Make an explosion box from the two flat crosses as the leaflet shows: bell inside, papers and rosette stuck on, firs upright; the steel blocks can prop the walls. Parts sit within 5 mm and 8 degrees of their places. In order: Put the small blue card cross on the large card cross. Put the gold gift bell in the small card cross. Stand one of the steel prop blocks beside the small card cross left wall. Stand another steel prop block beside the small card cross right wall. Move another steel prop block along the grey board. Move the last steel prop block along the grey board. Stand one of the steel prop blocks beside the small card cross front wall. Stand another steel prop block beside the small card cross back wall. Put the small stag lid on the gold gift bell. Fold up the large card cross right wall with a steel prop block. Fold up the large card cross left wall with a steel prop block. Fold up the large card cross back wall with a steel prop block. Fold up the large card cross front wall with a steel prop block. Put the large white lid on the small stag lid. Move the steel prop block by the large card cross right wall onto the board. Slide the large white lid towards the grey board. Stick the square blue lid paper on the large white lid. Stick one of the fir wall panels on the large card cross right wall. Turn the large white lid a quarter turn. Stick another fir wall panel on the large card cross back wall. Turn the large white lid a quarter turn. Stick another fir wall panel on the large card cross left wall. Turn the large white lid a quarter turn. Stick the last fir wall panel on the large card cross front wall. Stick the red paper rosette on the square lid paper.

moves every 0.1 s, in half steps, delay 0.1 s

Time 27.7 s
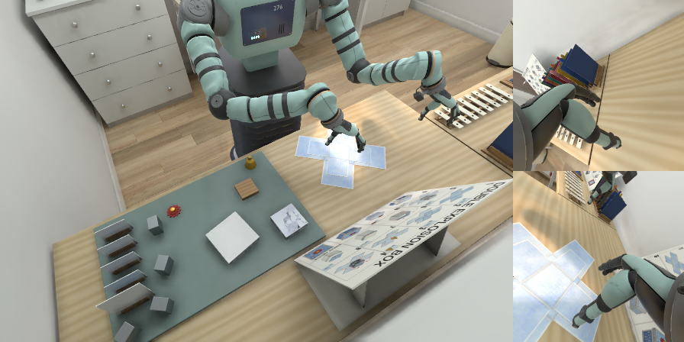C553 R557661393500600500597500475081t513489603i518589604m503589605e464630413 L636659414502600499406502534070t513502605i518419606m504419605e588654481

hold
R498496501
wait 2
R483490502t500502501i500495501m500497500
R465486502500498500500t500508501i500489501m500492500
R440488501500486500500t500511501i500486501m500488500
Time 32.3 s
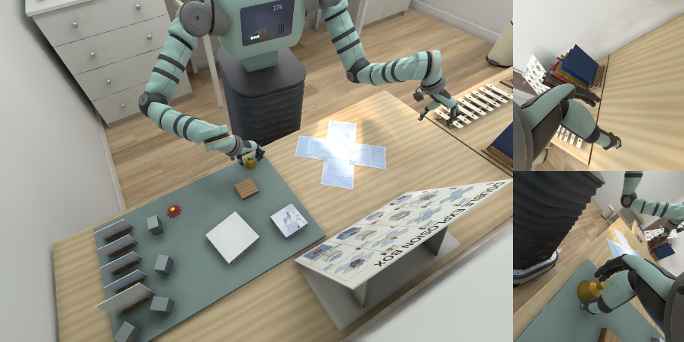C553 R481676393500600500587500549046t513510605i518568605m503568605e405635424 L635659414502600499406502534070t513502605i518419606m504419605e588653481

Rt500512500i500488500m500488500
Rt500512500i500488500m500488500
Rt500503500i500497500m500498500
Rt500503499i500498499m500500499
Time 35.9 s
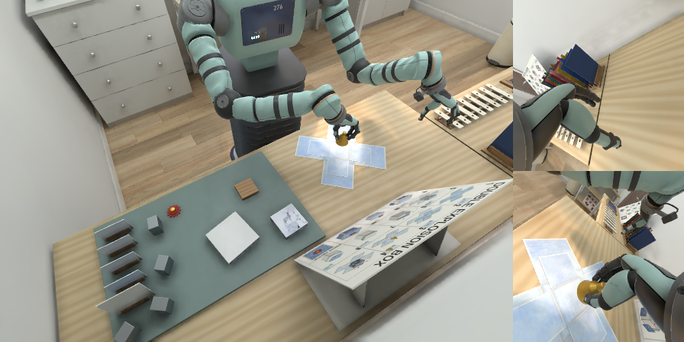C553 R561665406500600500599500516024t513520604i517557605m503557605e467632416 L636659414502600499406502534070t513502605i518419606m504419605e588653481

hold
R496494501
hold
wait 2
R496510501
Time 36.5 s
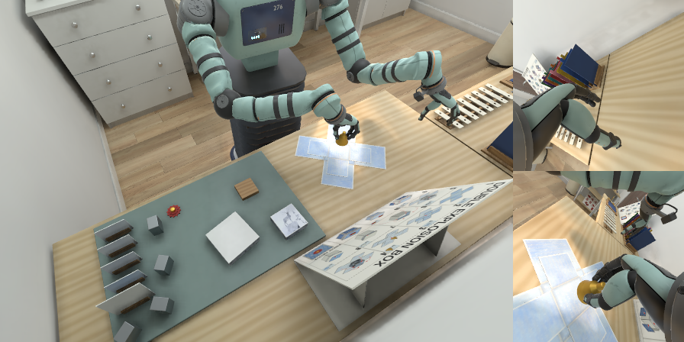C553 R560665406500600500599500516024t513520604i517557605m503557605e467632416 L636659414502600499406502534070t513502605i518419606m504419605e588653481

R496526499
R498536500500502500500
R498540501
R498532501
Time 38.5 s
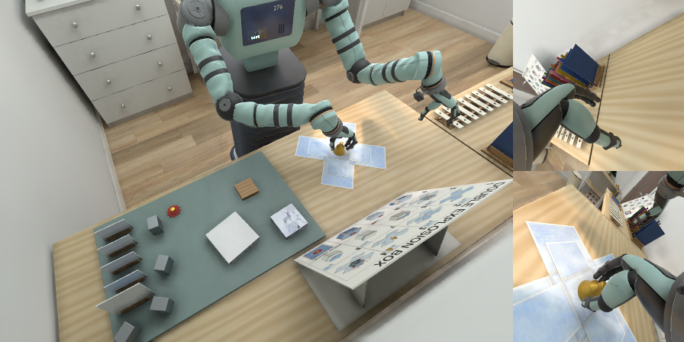C553 R560678406500600500599500515041t512512605i518565605m503566605e467637419 L636659414502600499406502534070t513502605i518419606m504419605e588653481

Rt500499500m501501500
hold
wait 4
R498486501 L489490493t500495500i500504500m500505500
R498472501 L479486483500502500500
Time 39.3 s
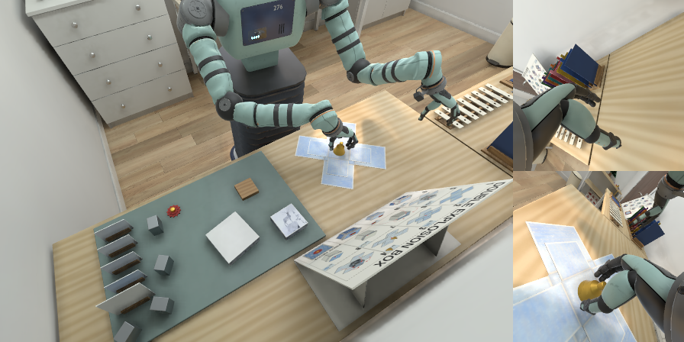C553 R560678406500600500599500515047t512509605i518569605m504568605e467637419 L636659414502600499406502534070t513502605i518419606m504419605e588653481

R498456501 L469488472496514501500m500505500
R498442500 L459494464491526504500t500497500i500504500m500504500
R498424500 L446496450488534506500t500496500i500501500m500501500
R496408499t500498500i500503500m500503500 L434496438486538507500t500486500i500508500m500504500
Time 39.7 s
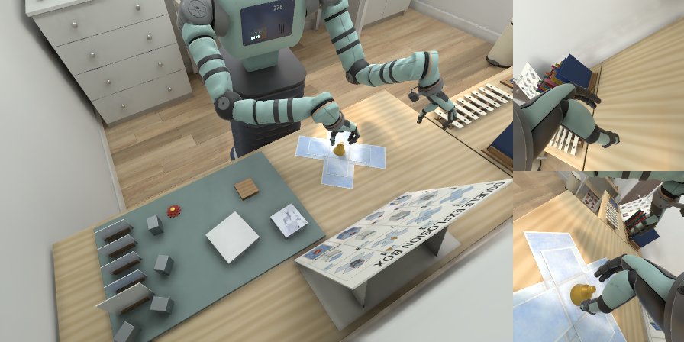C553 R560669406500600500599500515047t512510605i518569605m504569605e467634417 L630658407500600496410502543060t513497605i518424606m504425605e586653479

R491404486502504500500t500495500i500505500m500505500 L429496432486540507500t500499500i500499500m500501500e501492488
R484410472506512499500 L428494430486540509500i500501500e504488484
R479440464513530499500 L426494428487540511500e501486478
R478470460519548498500 L426496428489540512500
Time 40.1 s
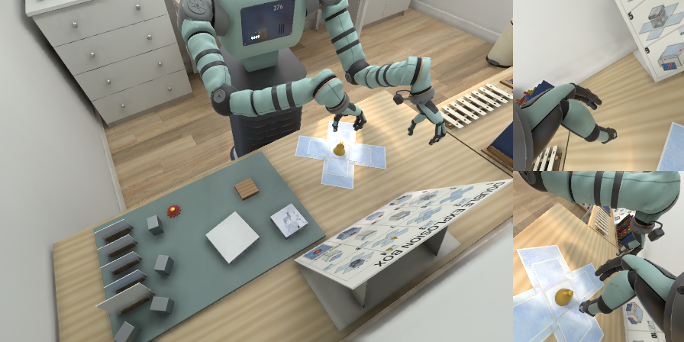C553 R559650402500600502599500511054t512506605i518573605m504572605e466624411 L615657393492599488426502567053t513492605i518426606m504427605e585652476

R475484449521556497500 L428496428489540512500
R468486441522558495500 L428494430489538512500
R467488439521558490500 L428496430489538514500
R467490439519556488500 L428496430491540514500
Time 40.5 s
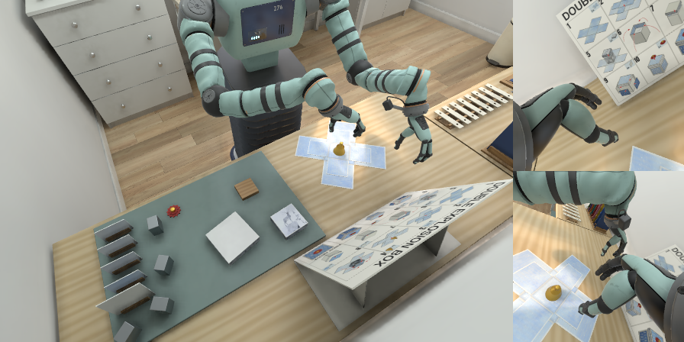C553 R554645392506598516596499471056t512505605i518573605m504573605e460622408 L599657376480597485449502586055t513494605i518427606m504427605e584647469

R468488441517554488500 L435494436493536513500
R469490448515550487500 L445494444493530511500
R478492464511536490500 L460496460494522509500
R487494478505522495500 L474496478497514505500
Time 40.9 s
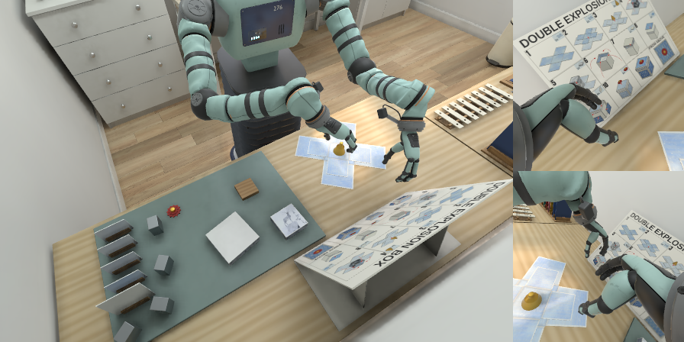C553 R547643379524594524575497434056t512505605i518573605m504573605e452624407 L584657362467594488473503596055t513494605i518427606m504427605e582639460

R494496490500512498500 L488496491
R498496500
R499496504500500500500
L499496504
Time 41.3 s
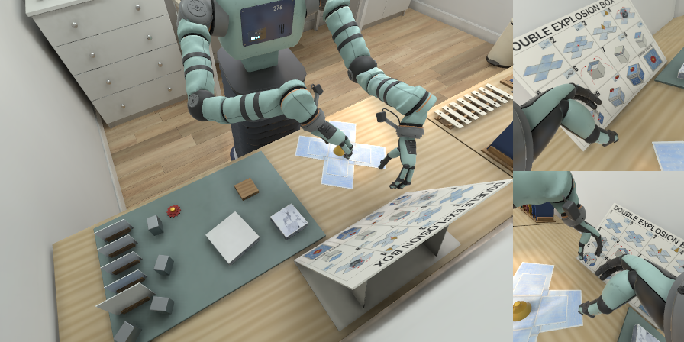C553 R546643376529593523568497426056t512505605i518573605m504573605e450625407 L581657359464593489479503598055t513494605i518427606m504427605e581636457

hold
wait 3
R501496504
hold
hold
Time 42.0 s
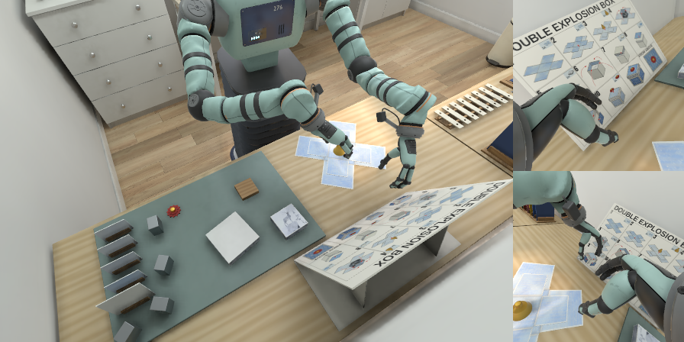C553 R546643376529593523568497427056t512505605i518573605m504573605e450625407 L581657359464593489479504598055t513494605i518427606m504427605e581636457

hold
B500498499
B502491495
B503482490
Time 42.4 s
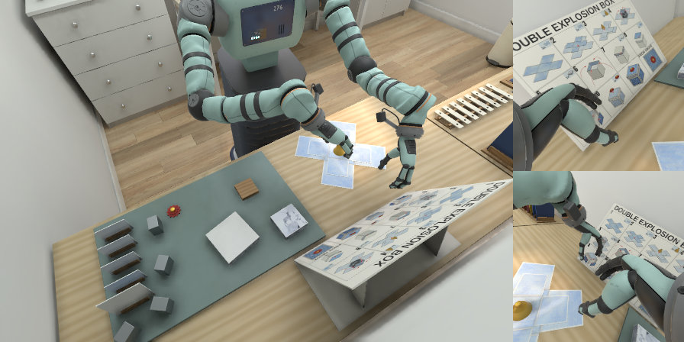C553 R546643376529593523568497426056t512505605i518573605m504573605e450625407 L580657358464593489479504598055t513494605i518427606m504427605e580636457

B505472486
B506463481
B507454476
B509447473
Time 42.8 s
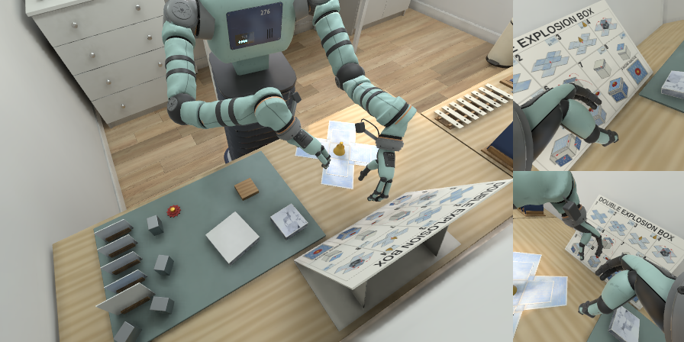C553 R526643366530593522564497423056t512505605i518573605m504573605e435625404 L560657348464593491484504599055t513494605i518427606m504427605e567636447

B510442470
B509438467
B509435466
B510434465
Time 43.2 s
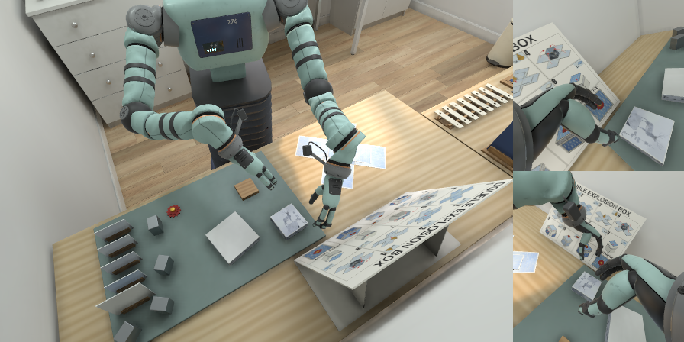C553 R489643352532593519556497417056t512505605i518573605m504573605e403625398 L520657330463593495494503600055t513494605i518427606m504427605e539636430

R495496503 B510434465
B510435466
B510438468
B509443471
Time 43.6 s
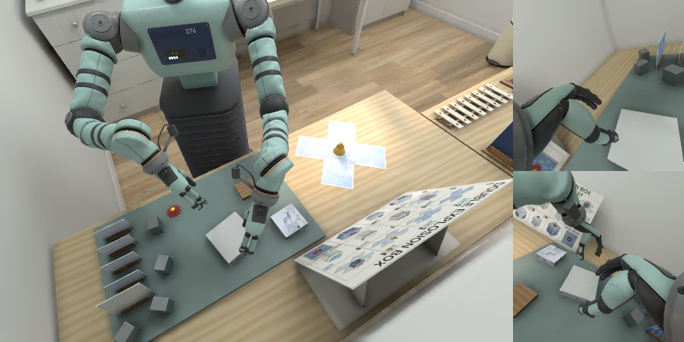C553 R445643340534593515547497412056t512505605i518573605m504573605e365625395 L474657315463593498504503600055t513494605i518427606m504427605e503636412

B508449474
B507456477
B506465481
B504474486
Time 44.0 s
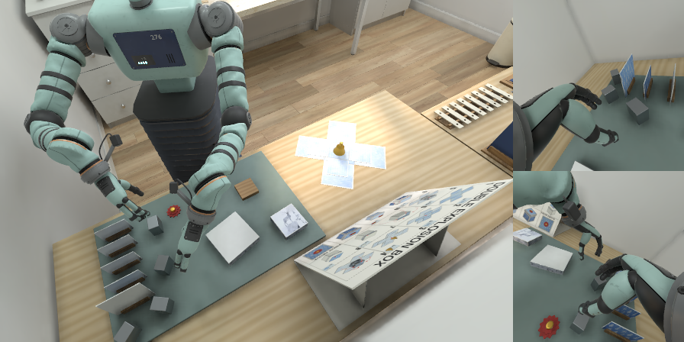C553 R412643335536593513540497409056t512505605i518573605m504573605e335625396 L439657308463593501512503599055t513494605i518427606m504427605e474636401

B503483491
B502492496
hold
hold
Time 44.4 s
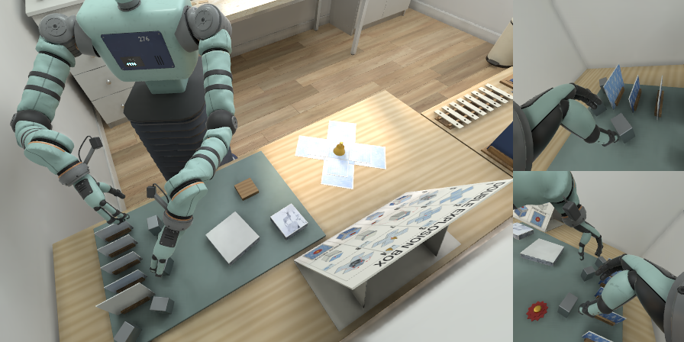C553 R403643334536593512538497408056t512505605i518573605m504573605e325625396 L429657306463593502514503599055t513494605i518427606m504427605e464636398

hold
hold
hold
R498512501
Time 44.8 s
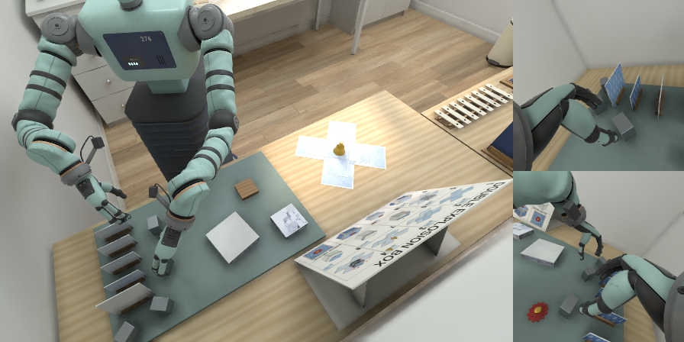C553 R403643334535593512538497408056t512505605i518573605m504573605e324625396 L430657306463593502514504599055t513494605i518427606m504427605e464636398

R501528502
R501546502
R501558502
R501546502
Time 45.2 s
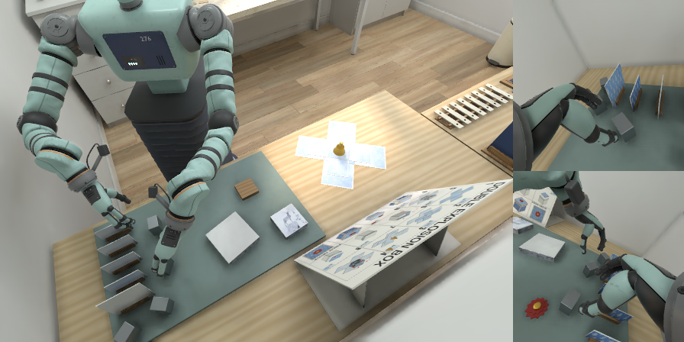C553 R404651334535593512538497408056t512505605i518573605m504573605e325628398 L430657306463593502514504599055t513494605i518427606m504427605e464636398

R500528502
R498512501
R500502502
hold
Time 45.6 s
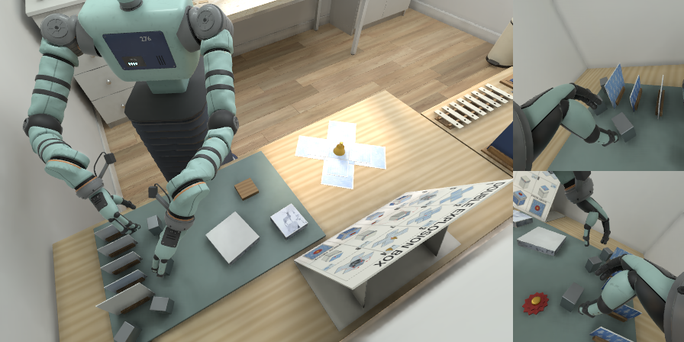C553 R404657333535593512538497408056t512505605i518573605m504573605e326632400 L430657306463593502514504599055t513494605i518427606m504427605e464636398

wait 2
R499496504500498500500
R499498504 L499498504
R505512503 L495512503
R513530505 L489530504
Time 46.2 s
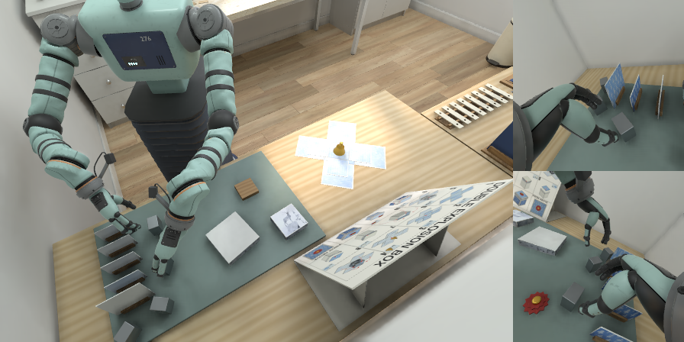C553 R404657334535593512539497408056t512505605i518573605m504573605e326632400 L430657306463593502514504599055t513494605i518427606m504427605e464636398

R519544508498498500500 L485546505500502500500
R522552509498496500500 L481552504
R521548509 L481548504
R517536508 L483538504
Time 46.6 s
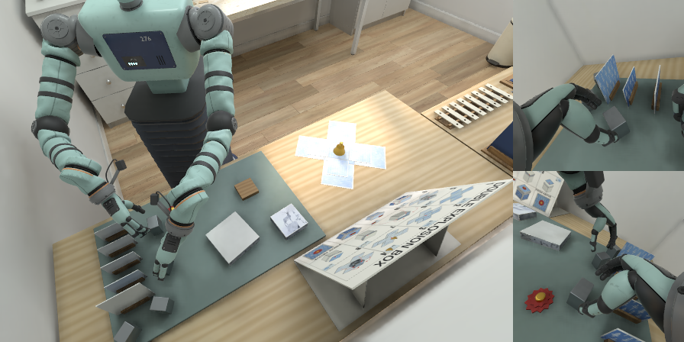C553 R408667335535593512541497409056t512505605i518573605m504573605e329636402 L427667306463593503515503599055t513494605i518427606m504427605e462638399

R513526507 L489526504e502496499
R507520506 L493516504e507494496
R503508505 L497508503
hold
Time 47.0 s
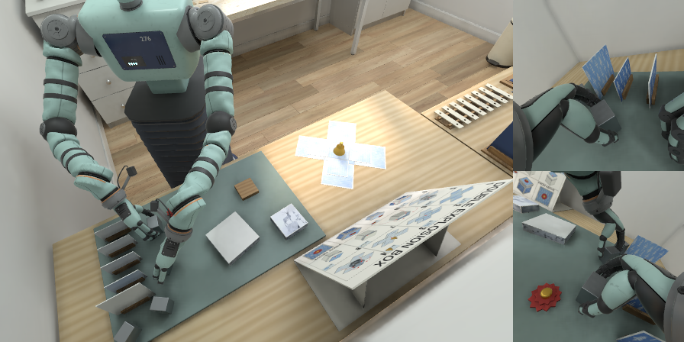C553 R411674335535593512541497409056t512505605i518573605m504573605e332638403 L424674306463593502515503599055t513494605i518427606m504427605e462639400

hold
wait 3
R498496501
hold
hold
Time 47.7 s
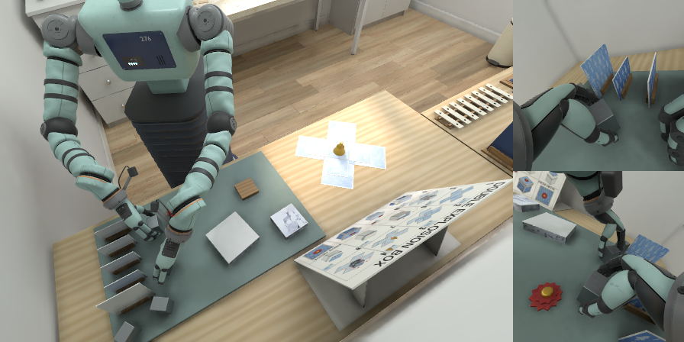C553 R410674335535593512541496409056t512505605i518573605m504573605e332639403 L424675306463593502515504599055t513494605i518427606m504427605e462639400

hold
Rt500504500i500495500m500494500 Lt500495500i500504500m500506500
Rt500510500i500489500m500489500 Lt500489500i500510500m500511500
Rt500510500i500488500m500488500 Lt500488500i500511500m500512500
Rt500510500i500489500m500493500 Lt500489500i500511500m500507500
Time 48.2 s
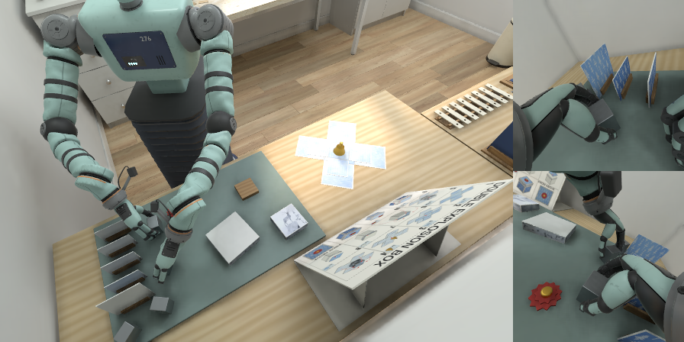C553 R410674335535593512541496409044t512510605i518567606m504566605e332639403 L424675306463593502515504599043t513488605i518433606m504434605e462639400

Rt500508500i500497500m500495500 Lt500501500i500506500m499500500
Rt501504499i499496499m500498499 Lt500496499i500504499m500502499
Rt501515497i499489497m500495498 Lt501485496i500510497m500506498
Rt502524493i499482495m500491497 Lt502474493i499516496m501509498
Rt502525493 Lt502474493i499517496m500509498
Rt502527492i500480495m500488497 L499494504t502473492i499518495m500510497
hold
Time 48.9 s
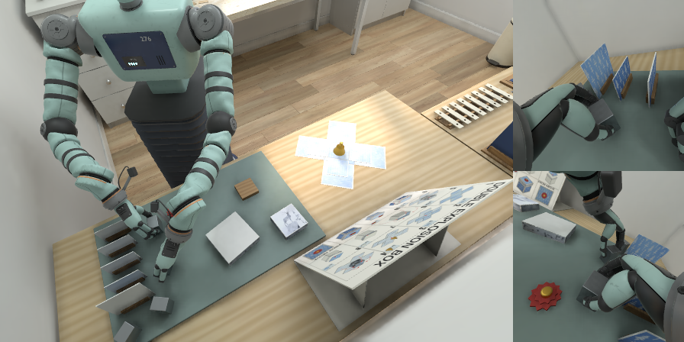C553 R410674335535593512541496409034t513515604i518562605m504562605e332639403 L424675306463593502515503599034t513484604i517437605m503437605e462639400

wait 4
Rt502526493i499481495m500490497
L499494504
Rt502525493i499482495
hold
Rt501524493i499483495
hold
R499494504i499483496 L499492504
R499486504 L499486504
R499474504t502526493i499482495 L499478504
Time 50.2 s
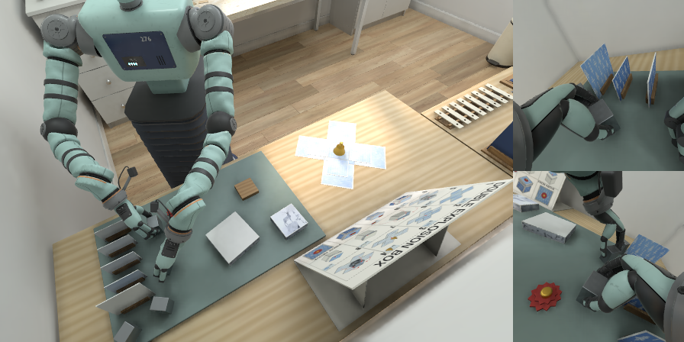C553 R410674335535593512541497409034t512515604i518562605m503562605e332639403 L424674306463593503515503599034t513484604i517438605m503437605e462639400

R499456504 L499470504
R499444504 L499464504
R498426501t504525493i499483495 L499450504
R498412501 L501434504
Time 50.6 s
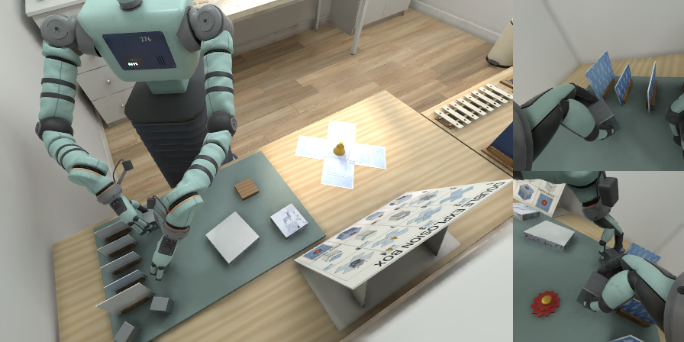C553 R410665335535593512541496409034t511515604i518561605m503562605e331636402 L424669306463593503515503599034t513484604i517438605m503437605e462638399

R490410506500506500500 L501424504
R479414510500514500500 L503422505
R475440511500532500500 L517422506500502500500
R473468512500548500500 L535426510500504500500
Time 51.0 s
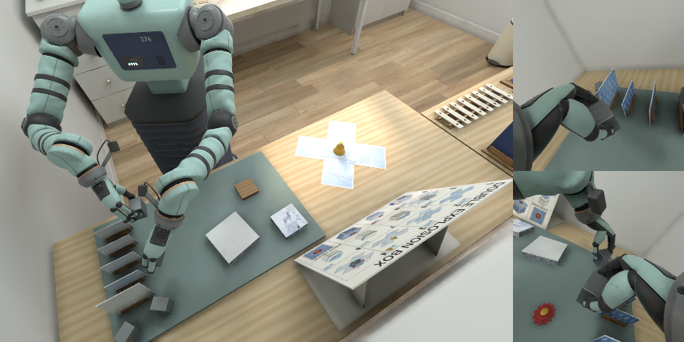C553 R407648336536593509533496406034t512514604i518561605m503561605e327629398 L425654306463593502515504599034t513484604i517438605m503437605e463635397

R473480512500556500500 L560446514500508500500
R470484514500558500500 L580468517500514500500
R470488514500558500500 L591480517500514500500
R468488513500556500500 L589484516500512502500
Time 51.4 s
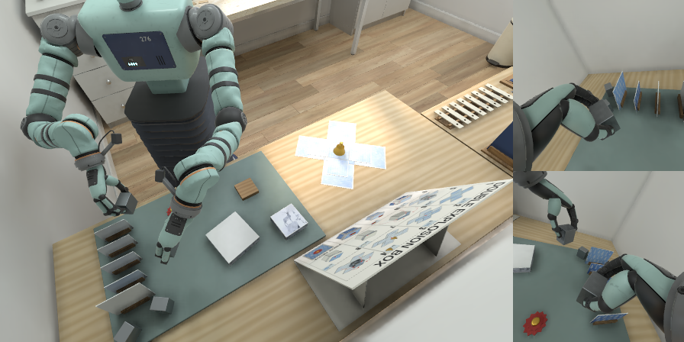C553 R401644338537593493491496400034t512514604i518561605m503561605e325630399 L439645309463593505522504597034t513484604i517438605m503437605e471633396

R466488515500554500500 L576484516500512500500
R470490514500548502500 L560486514500510500500
R477490509500536502500 L543488510500506500500
R486492507502522500500 L525490508
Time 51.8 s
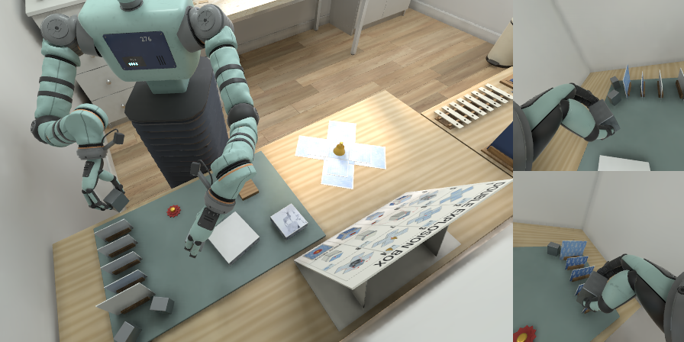C553 R395643340532592480456496411034t512514604i518561605m503561605e329634401 L454643311463593508530504595034t512484604i517438605m503437605e480631398

R492496506502512500500 L511492505
hold
hold
R497494503
hold
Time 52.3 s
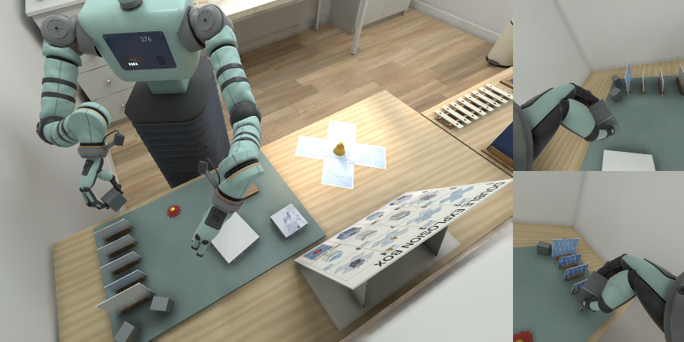C553 R394643340530593478449497414034t512514604i518561605m503561605e332636401 L457643311463593508530504595034t512484604i517438605m503437605e481630398

L499492506500502500500
hold
R497494505
hold
Lt501473492
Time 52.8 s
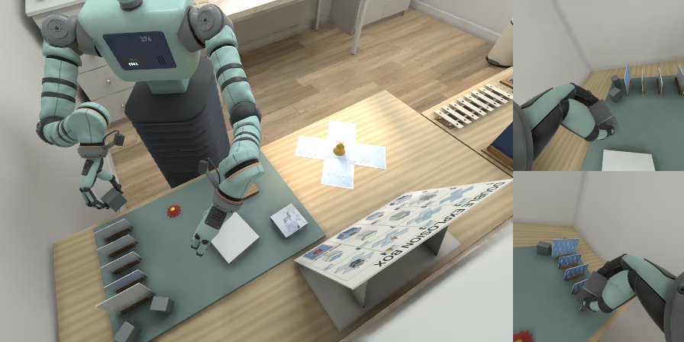C553 R394643340530593478449497414034t512514604i518561605m503561605e332636401 L457643311463593508531504595034t512484604i517438605m503437605e481630398

hold
hold
B499501500
L497494503 B496506501
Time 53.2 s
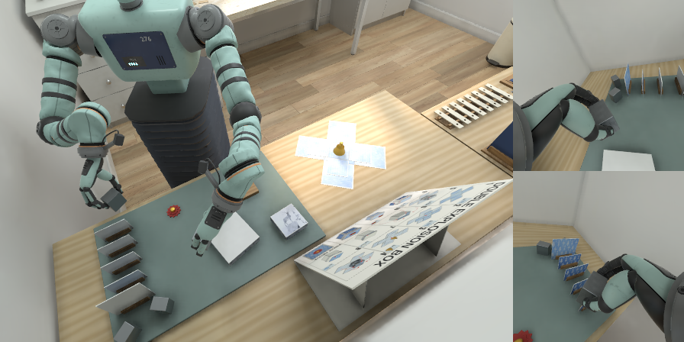C553 R393643340530593478449497414034t512514604i518561605m503561605e332636401 L457643311463593508531504595034t511484604i517438605m503437605e481630398

R499494506 B492513503
L504492507 B488520505
B484527506
Lt504473492 B480534507
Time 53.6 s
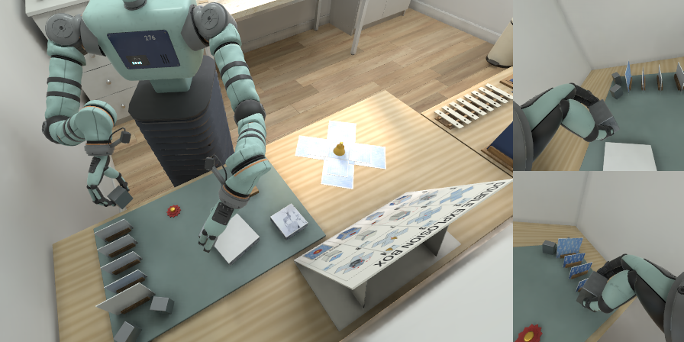C553 R399643343531593479449497414034t512514604i518561605m503561605e338636404 L462643315464593508530503595034t511484604i517438605m503437605e487630402

B477539509
B474544510
B470549511
B468552512
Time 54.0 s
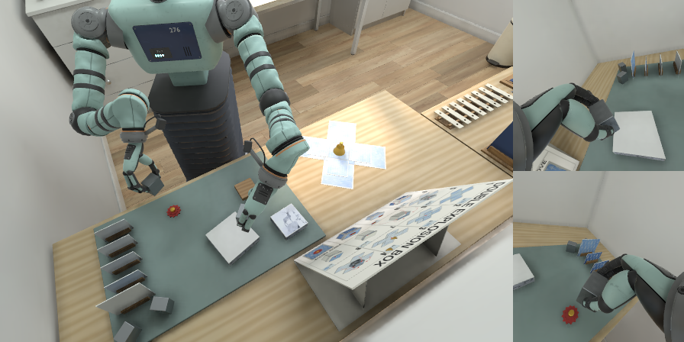C553 R420643353531593479452497412034t512514604i518561605m503561605e357636412 L485643326463593507528504596034t512484604i517438605m503437605e506630413

B466555513
B465558513
B464560514
B464560514
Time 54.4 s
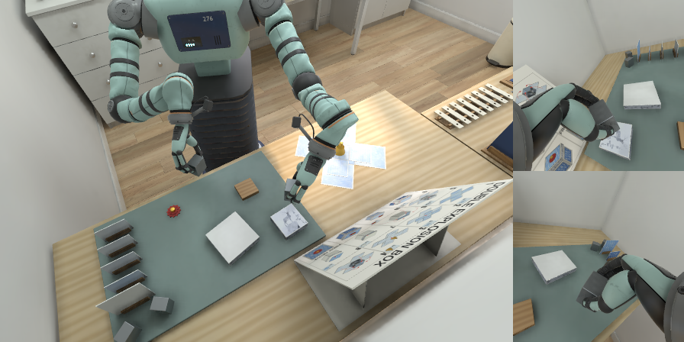C553 R449643368532593480455497411034t512514604i518561605m503561605e384636425 L515643344463593506524504597034t512484604i517438605m503437605e533630432

B464559514
B464558513
B465557513
B467554512
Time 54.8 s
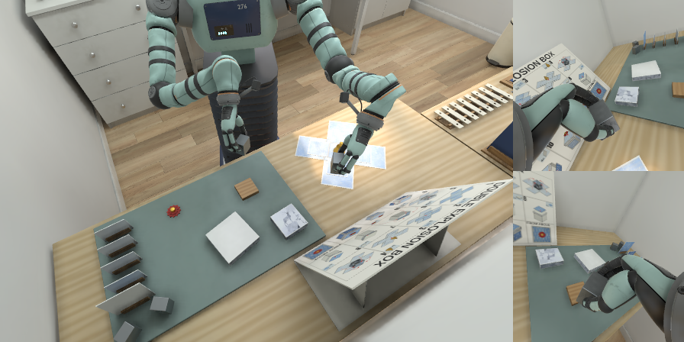C553 R481643385533593482459497409034t512514604i518561605m503561605e413636439 L548643364462593504520504598034t512484604i517438605m503437605e562630453

B469550511
B472546511
B475541510
B479536508
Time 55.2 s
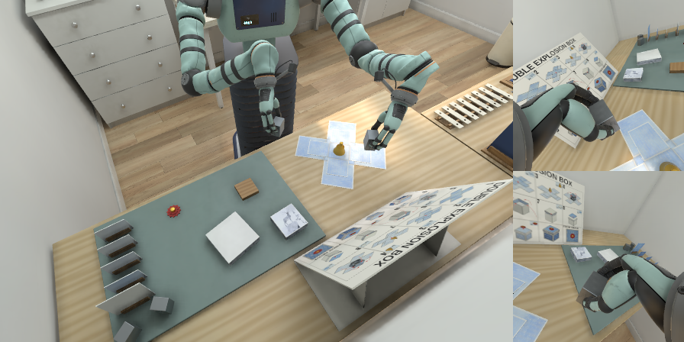C553 R507643402533593483462496407034t512514604i518561605m503561605e437636453 L574643383462593503517504599034t512484604i517438605m503437605e585630472

B482530507
B486524505
B490517504
B494510502
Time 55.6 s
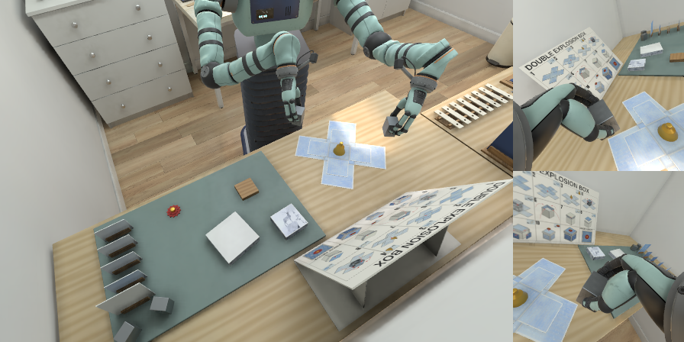C553 R523643412533593484464496407034t512514604i518561605m503561605e451636462 L590643395462593502515504599034t512484604i517438605m503437605e599630484

hold
hold
hold
hold
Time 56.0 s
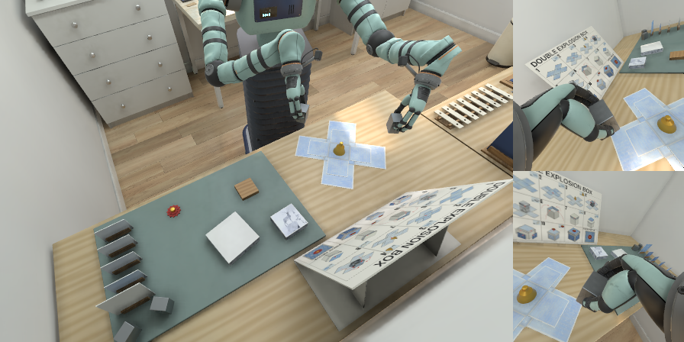C553 R525643414534593484465497407034t512514604i518561605m503561605e454636463 L593643397462593502514504599034t512484604i517438605m503437605e602630486

hold
hold
hold
hold
